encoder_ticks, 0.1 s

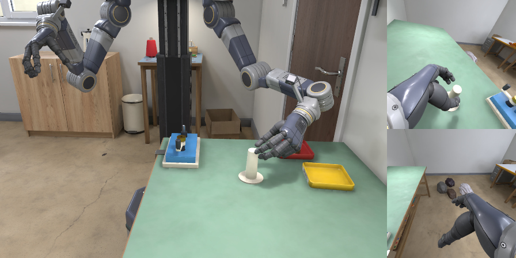R joints 49 37 -25 116 41 -96 36, 498 -276 279, 27 49 -83, 92 -39 7, 96, tips 15 -12 123, 21 106 124, 4 106 125, -13 107 122, -28 104 102. L joints 41 50 -15 37 71 -79 -24, 609 340 96, -2 -77 -64, -100 3 0, 42, tips 15 -18 124, 24 -75 125, 6 -76 125, -10 -40 66, -21 -39 60. Torso joints 603. Base. Camera 1362 220 459, -92 -8 -38, -9 100 1
2608,2473,1765,3365,2515,951,2461,96,15,-12,123,21,106,124,4,106,125,-13,107,122,-28,104,102,2516,2618,1874,2474,2860,1150,1774,42,15,-18,124,24,-75,125,6,-76,125,-10,-40,66,-21,-39,60,603,0,0,2048

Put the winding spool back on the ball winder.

2608,2473,1765,3365,2515,951,2461,96,15,-12,123,21,106,124,4,106,125,-13,107,122,-28,104,102,2508,2604,1876,2469,2860,1165,1761,35,15,-21,124,24,-70,125,6,-71,125,-10,-41,66,-21,-39,59,603,0,0,2048
